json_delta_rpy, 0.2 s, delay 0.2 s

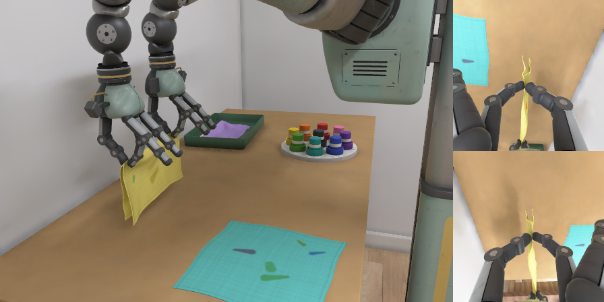R 492 138 181, -1 0 -100, -99 -14 1, 0, tips 0 -4 142, 23 102 129, 0 13 147, -23 102 129. L 465 330 181, -1 0 -100, 99 13 0, 0, tips 0 4 141, 23 -103 129, 0 -13 147, -23 -103 129. Base. Camera -43 901 443, 42 -84 -33, -90 -44 -4

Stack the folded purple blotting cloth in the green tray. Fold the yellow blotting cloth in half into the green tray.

{"base": {"forward": 6.2, "left": -57.2, "turn_left": 0.0}}
